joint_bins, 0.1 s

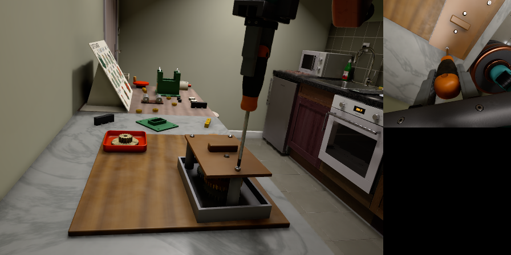R joints -6 5 71 -1 103 -139, 685 58 295, 1 -1 -100, -59 -81 0, 33. Camera 775 509 334, 0 -95 -32, -100 -4 9

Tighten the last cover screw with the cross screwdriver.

128 127 130 127 126 135 54
